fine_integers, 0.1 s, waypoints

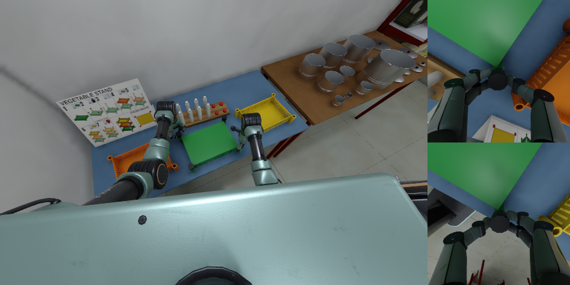R 453 -202 89, -1 0 -100, 80 -60 -1, 23, tips 0 -20 145, 12 20 146, -12 20 146. L 564 159 89, 0 0 -100, -75 66 0, 23, tips 0 20 145, 12 -20 146, -12 -20 146. Base. Camera 117 -7 827, 45 -5 -89, -11 -99 0
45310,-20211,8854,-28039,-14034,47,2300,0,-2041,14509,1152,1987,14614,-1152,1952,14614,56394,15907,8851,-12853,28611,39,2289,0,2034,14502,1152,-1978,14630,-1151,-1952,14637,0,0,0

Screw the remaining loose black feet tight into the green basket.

45407,-20116,8861,-30541,-7065,36,839,0,-1069,14180,1152,1232,14436,-1152,1290,14407,56472,15877,8854,-5799,30911,94,836,0,1080,14190,1152,-1210,14409,-1151,-1201,14433,8,63,-11
